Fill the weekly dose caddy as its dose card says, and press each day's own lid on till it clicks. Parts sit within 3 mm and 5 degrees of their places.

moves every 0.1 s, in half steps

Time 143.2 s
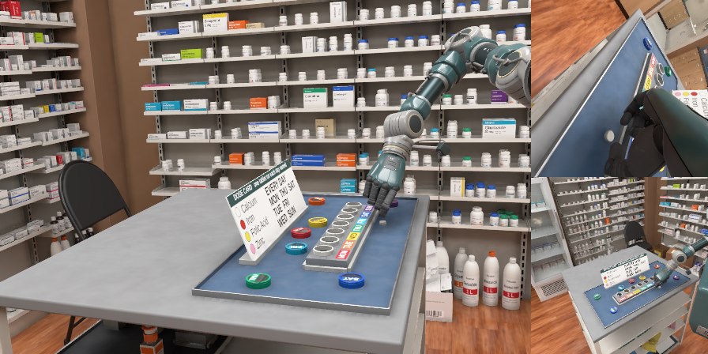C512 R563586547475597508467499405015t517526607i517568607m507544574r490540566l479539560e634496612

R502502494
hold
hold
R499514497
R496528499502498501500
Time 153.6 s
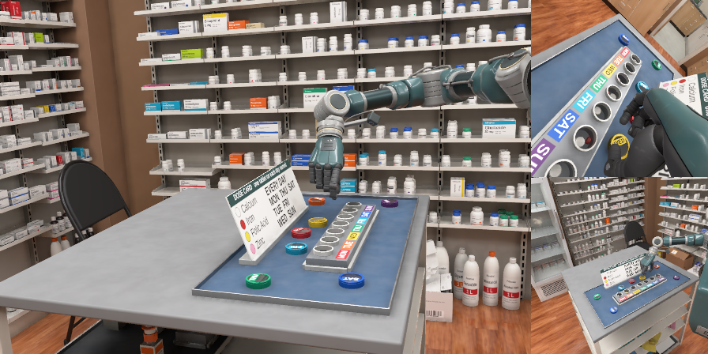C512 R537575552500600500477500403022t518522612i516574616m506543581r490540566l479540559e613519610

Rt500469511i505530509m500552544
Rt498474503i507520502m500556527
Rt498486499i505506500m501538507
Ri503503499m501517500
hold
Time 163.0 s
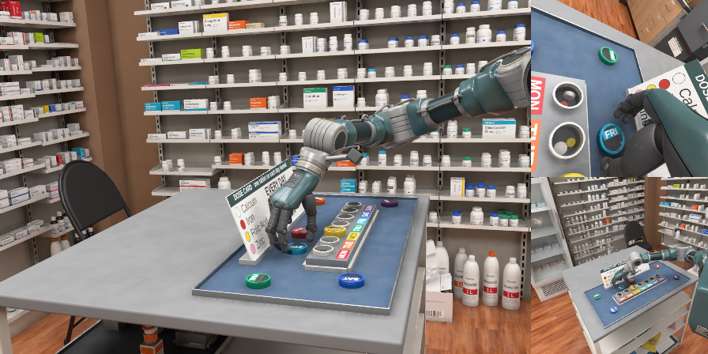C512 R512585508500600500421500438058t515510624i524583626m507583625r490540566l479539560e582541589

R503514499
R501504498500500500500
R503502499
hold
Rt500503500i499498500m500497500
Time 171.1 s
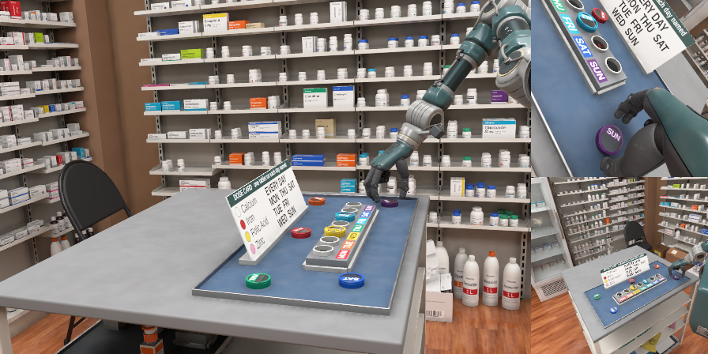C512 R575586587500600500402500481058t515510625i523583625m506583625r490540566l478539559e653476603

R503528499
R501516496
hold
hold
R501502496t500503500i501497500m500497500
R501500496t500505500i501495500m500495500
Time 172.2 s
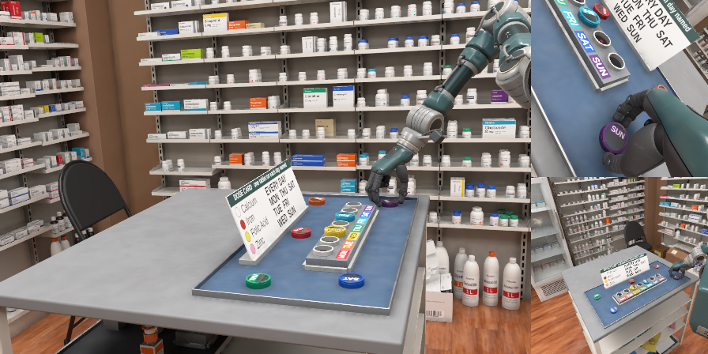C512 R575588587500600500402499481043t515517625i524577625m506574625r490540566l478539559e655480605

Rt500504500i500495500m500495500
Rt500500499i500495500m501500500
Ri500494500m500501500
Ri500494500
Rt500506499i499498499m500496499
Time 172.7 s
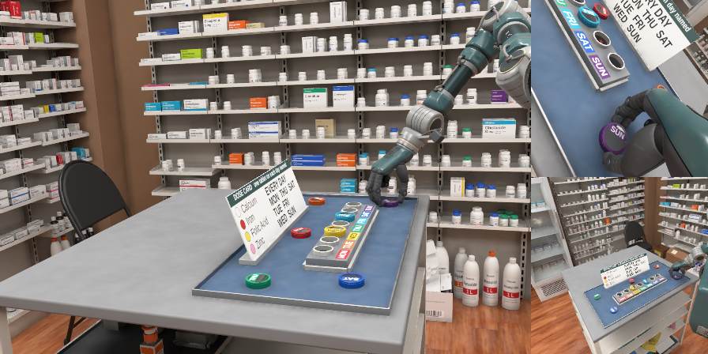C512 R575588587500600500402499481041t515517624i524572626m507573625r490540566l478539559e654480605

R498494495t501513499i499496499m500494499r500500497l501501498
R493484489t502515498i499495498m500493498
R478472479i499494499r500500497l501501497
R461468467t501513498i499493499r500500497
R444468455500502500500r500500497l500500498
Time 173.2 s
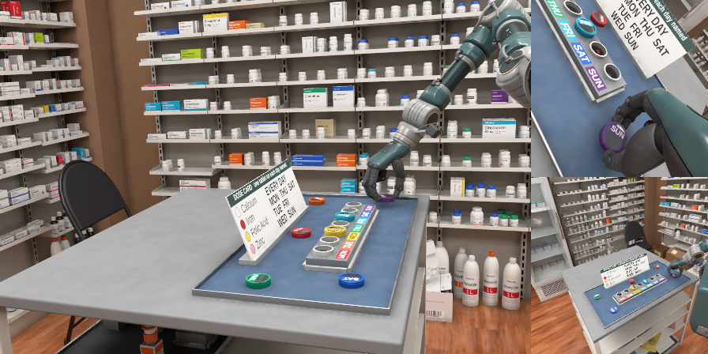C512 R572584584500600500402500481038t515519624i524572625m507571625r490540563l479540557e653478605

R430466446500504500500m500493498r500500497l500500498
R426468440500504500500r500500497l500500498e465560528
R426472440500504500500t500514497l500501498
R434482447i499493498r500501497l500501498
R449496459t500515497l500501498
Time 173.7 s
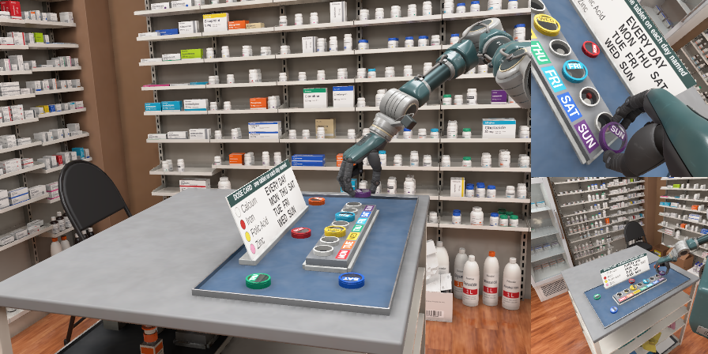C512 R553576569500600500401500484037t515519624i524572625m507571625r490540558l479541553e643492611

R467508473
R488512487t501515498r499501499l500501499
R499510496
R505508498
Rm499493498r500501499l500500499
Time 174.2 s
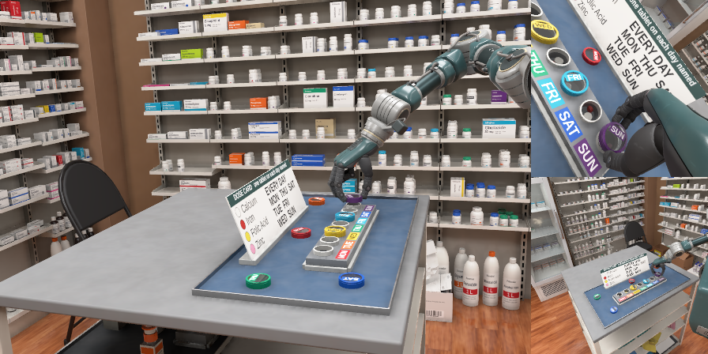C512 R549578566500600500401500484037t515519625i524572625m507571625r490542557l478542551e637497612

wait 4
R503498499
hold
R503498499
hold
hold
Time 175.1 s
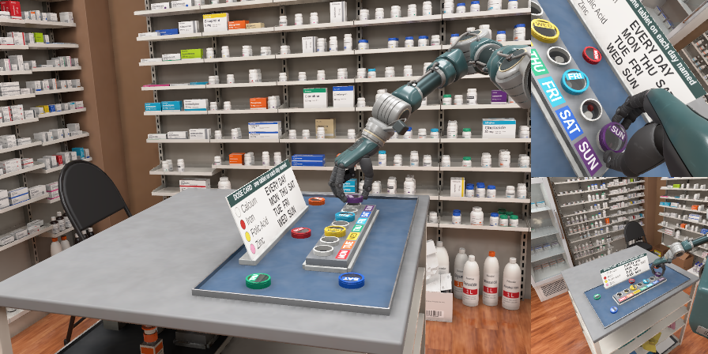C512 R549578566500600500401500484037t515520625i524572625m506571625r490542556l478542551e638497612

R501504498
R501510498
R501514498
R501514498
R501512498
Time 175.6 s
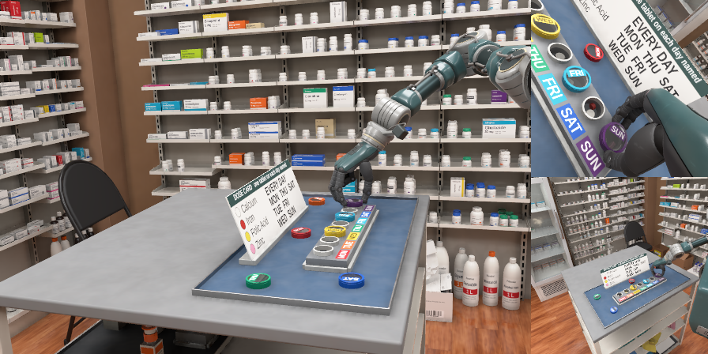C512 R549581566500600500401500483037t515520625i524572625m506571625r490542556l478542551e636498612

R501510498
R503506499
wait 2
Rt501507499i500496500m500496499
R501500498t499500500i500499500m500499500
R501498498t500499500i500501500m500501500
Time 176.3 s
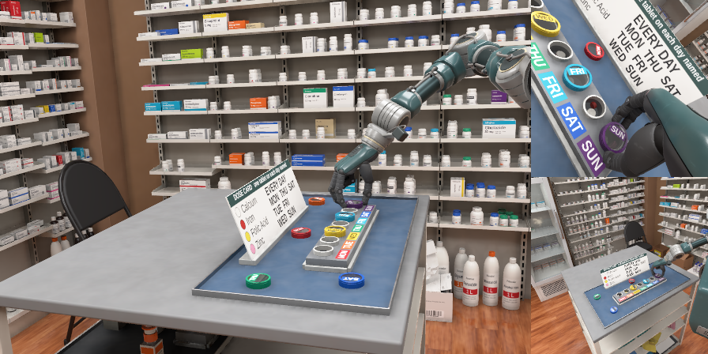C512 R549582566500600500401500484039t515518625i524572625m506572625r490542556l478542551e636498612

R501496496t500499500i500502500m500502500
R503484497t500499500i500503500m500503500
R500474500t500498500i500503500m500503500
R493470513t500493500i500508500m500509500r500500503l501499503
R484476528r500499504l500499503
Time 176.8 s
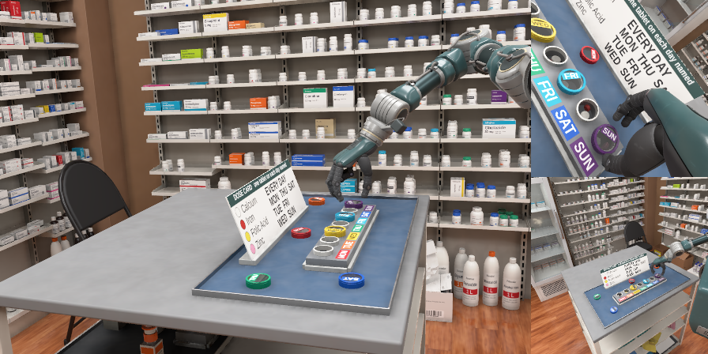C512 R549578567500600500401500483047t515515625i524577625m506577625r490542556l478541551e637497612

R471486551500502500500r500498507l501498506
R460496571l500499503
R454504583r500500504
R450508586r500500502l500500502
R453512585502502501500r500500502
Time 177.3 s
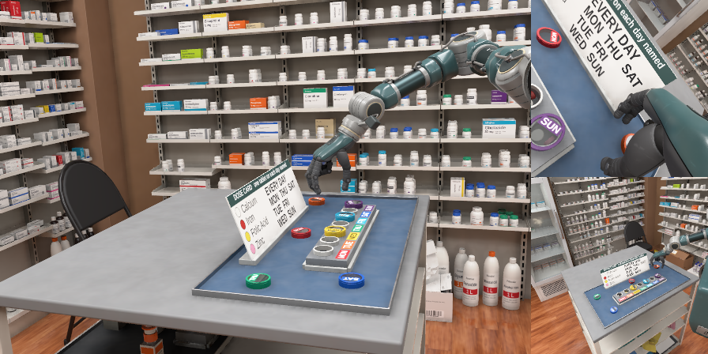C512 R538577585500600499401500485057t515510625i524582625m506582625r490541564l478540556e635498612

R458516578r500500502
R468520561l501500502
R478522539r500500501
R490514518
R498504506
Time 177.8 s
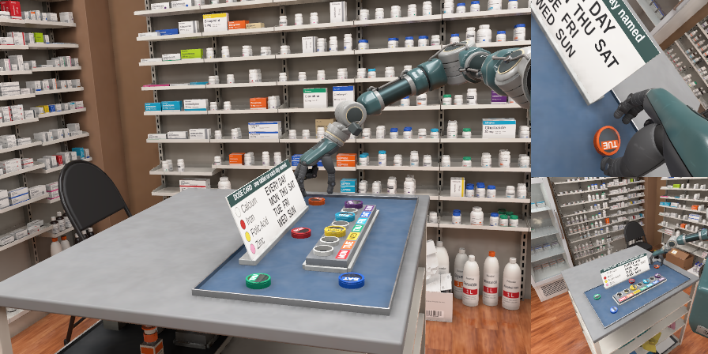C512 R529582600500600500401500485057t515510625i524582625m506582625r490541566l479539559e630503613

hold
hold
R503512499
R503524499
R503530499
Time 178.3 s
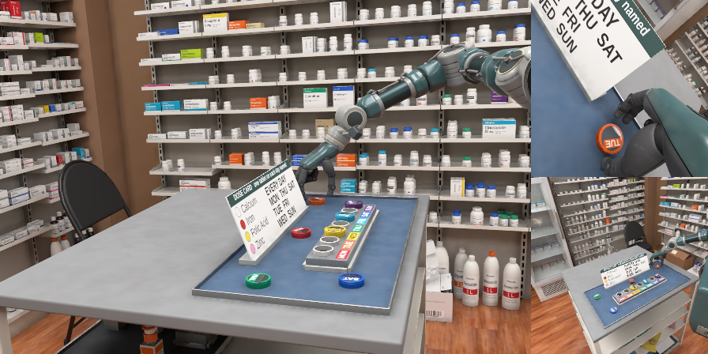C512 R529585600500600500401500485057t515510625i524582625m506582625r490541566l479539559e629504613

R501526498499502502500
R503516497
R503504497500500500500
Rt501500500i500501500m501501500
hold
Rt500502500i500497500m501497500
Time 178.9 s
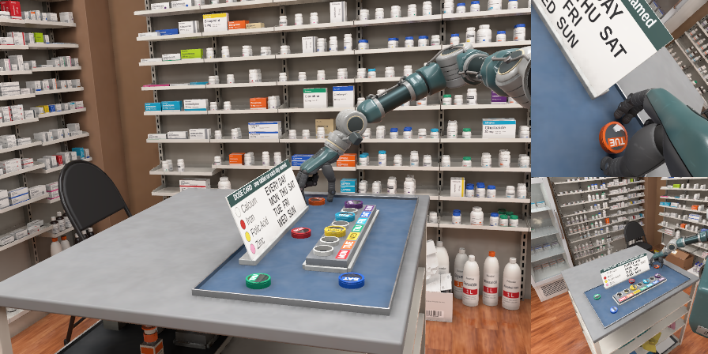C512 R529588600499600500401499486057t515511625i524582625m506583625r490541566l479539559e628505613

R501500496t500505500i500495500m500495500
R501498496
R503498497i500495500m500495500
Rt500504500i500495500m500495500
Rt500504500i500495500m500495500
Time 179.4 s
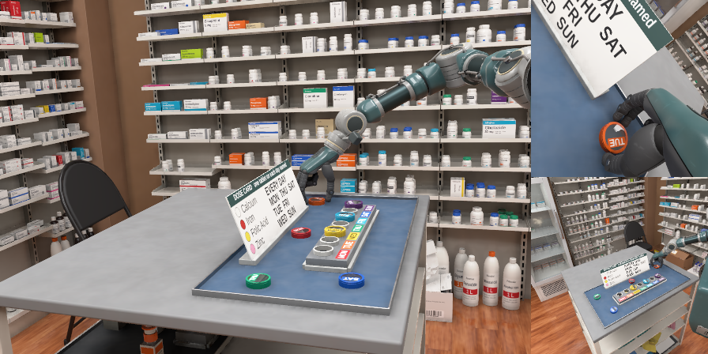C512 R529588600500600500401500486045t515516625i524577625m507575625r490541566l479539559e628505613

Rt500504500i500495500m500495500
Rt500504500i500495500m500495500
Rt500500499i500495500m499500500
Ri500495500m500501500
Ri499495500
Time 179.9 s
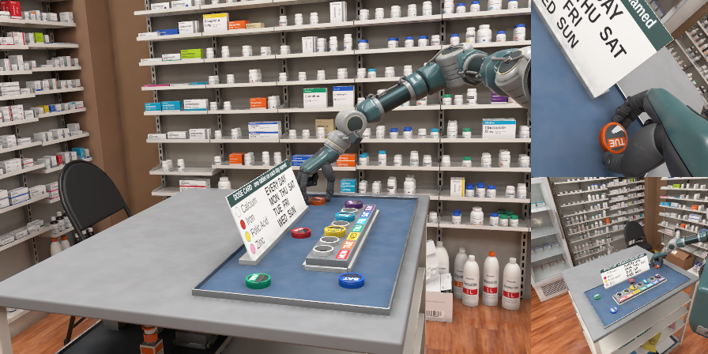C512 R529588600500600500401500486041t515517624i524572626m506573625r490541566l479539559e628505613

R501496496t500506499i499498499m500497499
R505486493t501513499i499496499m500494499r500500497l500500498
R505470485t501515498i499495498m500493498
R510456465t501511499i499495499m500495499r500500497l501500497
R513450445r500500497
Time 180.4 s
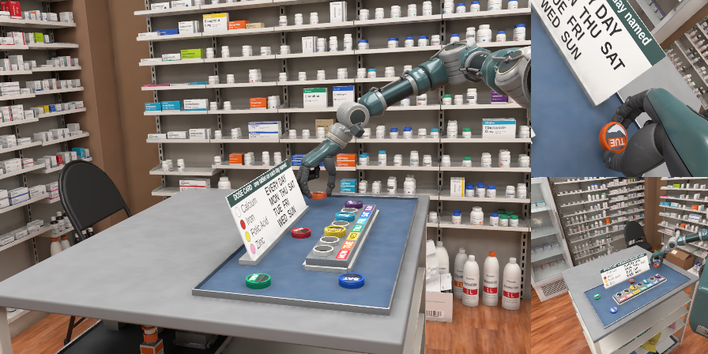C512 R531581596500600500401500486038t515519624i524572625m506572625r490540563l479539557e630503613

R517452421r500500497l501501498e517490500
R516458406500502500500t501511498i500494499m500494498r500500497l500500498
R513466396t501513498r500500497l500500498
R512474394500502500500t501514497i499493499m500493498l500500498
R508478393i499493499r500501497l500501498
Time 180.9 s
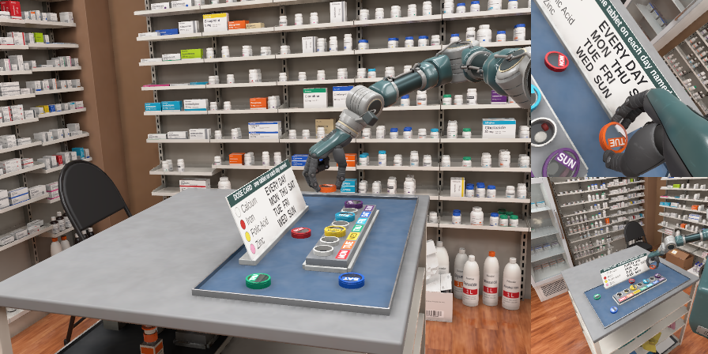C512 R534572571500600500401500487037t515520624i524572625m506572625r490540559l479540553e630503613

R506482392500502500500l500501498
R504488391498504499500
R501490390
R497494389r500501499l500501499
R496496391500502500500
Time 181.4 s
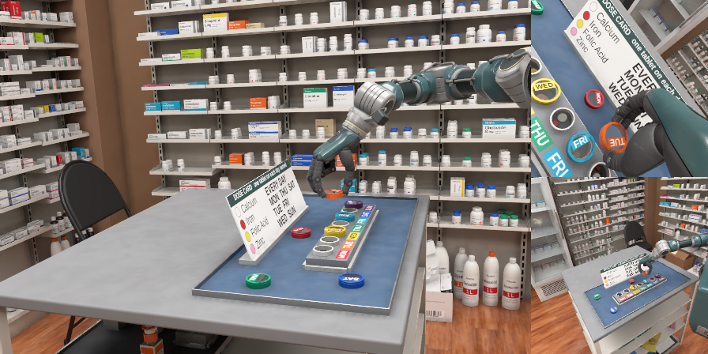C512 R535569544500600500401500489037t515520624i524572625m506572625r490542557l478541551e616517611

R494500390e408572466
R492502391500502500500r499501499e402568453
R487506392e400566439
R485510393500502500500e404564430
R481516398e414556425
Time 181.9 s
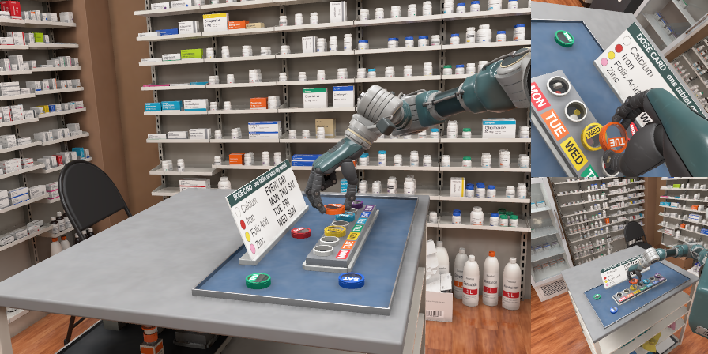C512 R532571516500600499400500491037t515520624i524572625m506572625r490543556l478542551e590535597

R479520408e428546428
R482524426
R485526446
R493520472
R499516491
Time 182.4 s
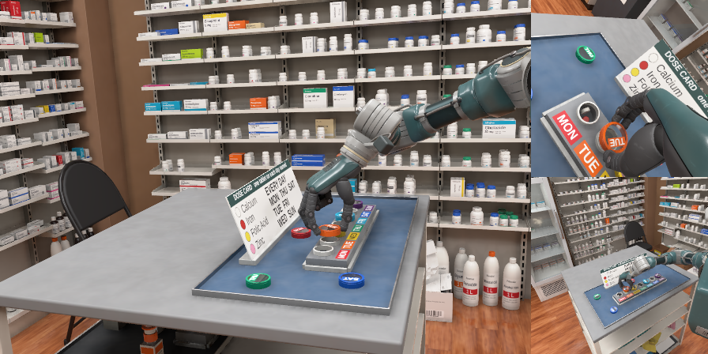C512 R528577502500600500400500491037t515520624i524572625m506572625r490543556l478542551e578544583

R503510499
hold
R503502499
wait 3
R503502499
R504506499
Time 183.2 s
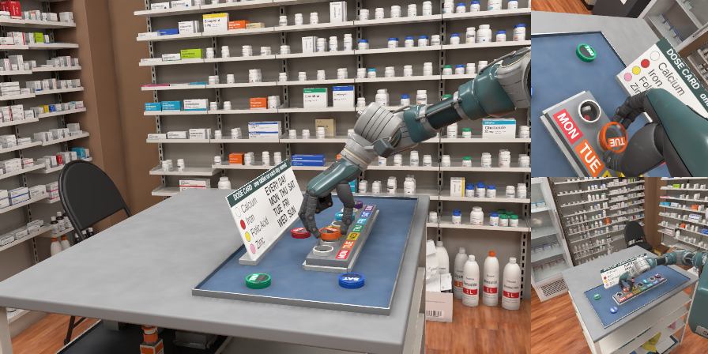C512 R528578502500600499400500491037t515520624i524572625m506572625r490543556l478542551e579545583

R503510499502500501500
R503512499
R501514498
R503512499
R503508499
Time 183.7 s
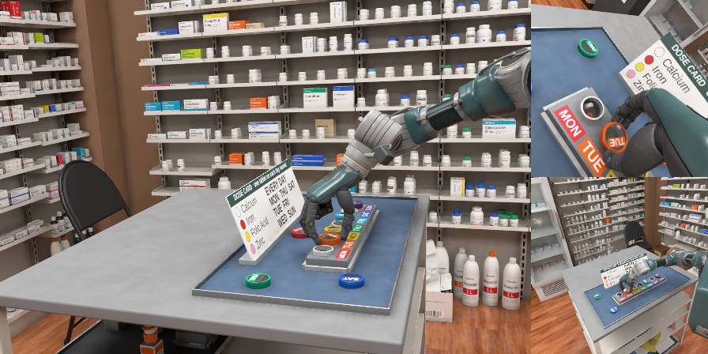C512 R528581502500600500400500491037t515520624i524572625m506572625r490543556l478542551e579546583

hold
hold
R503500499t500507499i500496499m500496499
R503498499t500500501i500499500m500499500
R503496499t500499500i500501500m500501500
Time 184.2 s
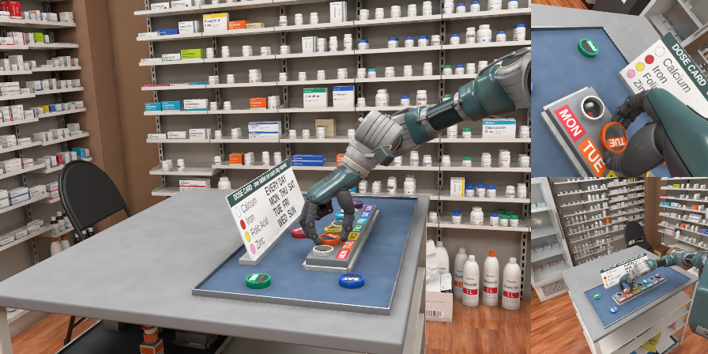C512 R528581502500600500400500491039t515518625i524572625m506572625r490543556l478542551e580546583

R503494497t500499500i500502500m500502500
R503484497t500498499i500503500m500503500
R502474494t500497500i500503500m500503500
R504470482t500492500i500509500m500509500r500500503l501498502
R506474464t500494500r500499504l501498503
